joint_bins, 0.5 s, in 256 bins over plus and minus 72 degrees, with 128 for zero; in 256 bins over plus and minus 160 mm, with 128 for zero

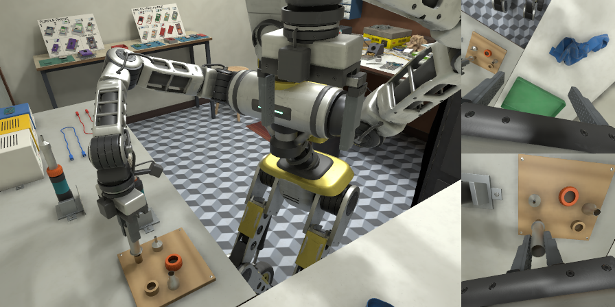R joints 114 20 -121 83 -64 72 -128, 500 -100 99, 0 0 -100, 0 100 0, 21. L joints -24 143 56 81 -43 111 -144, 380 244 409, 0 0 -100, 0 100 0, 110. Torso joints 326. Base. Camera 745 444 614, -63 -59 -51, -66 75 -5

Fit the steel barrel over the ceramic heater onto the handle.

149 141 133 137 138 147 124 1 128 128 128 128 128 128 128 255 128 128 128 128
